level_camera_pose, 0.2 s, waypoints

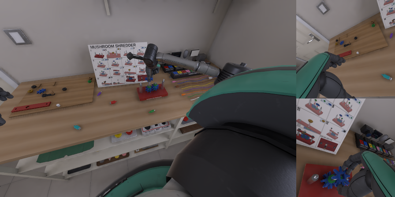R 19 379 527, 0 100 -1, 20 1 98, 32, tips 15 22 124, 24 70 126, 6 68 125, -9 41 62, -21 39 56. L -435 249 182, 0 100 0, 60 0 -80, 96, tips 15 12 123, 21 -106 124, 4 -106 125, -13 -107 122, -28 -104 102. Base. Head -37 46. Camera 528, 2 74 68, 100 -2 0
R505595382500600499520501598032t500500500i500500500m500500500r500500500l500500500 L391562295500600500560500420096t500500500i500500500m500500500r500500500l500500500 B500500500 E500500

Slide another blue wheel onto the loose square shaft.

R505595382499600499520501598017t501504499i499497499m500499500 E500499
